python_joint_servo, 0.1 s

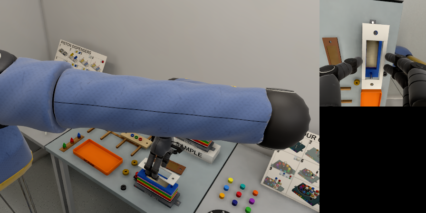R joints 94 65 -119 124 -69 -10 -32, 525 -396 137, -6 0 -100, -100 1 6, 51, tips 0 -35 176, 15 38 178, -15 38 178. Torso joints 906. Base. Camera -130 -750 948, 72 41 -56, 54 -84 7
arm.servo_j([1.644, 1.128, -2.084, 2.172, -1.212, -0.173, -0.562])
arm.gripper.move(0.051)
arm.move_thumb(0.000, -0.035, 0.176)
arm.move_index(0.015, 0.038, 0.178)
arm.move_middle(-0.015, 0.038, 0.178)
torso.move(0.906)
base.move(0.000, 0.000, 0.000)

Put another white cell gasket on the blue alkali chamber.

arm.servo_j([1.637, 1.124, -2.085, 2.169, -1.207, -0.179, -0.562])
arm.gripper.move(0.037)
arm.move_thumb(0.000, -0.026, 0.174)
arm.move_index(0.015, 0.030, 0.176)
arm.move_middle(-0.015, 0.030, 0.176)
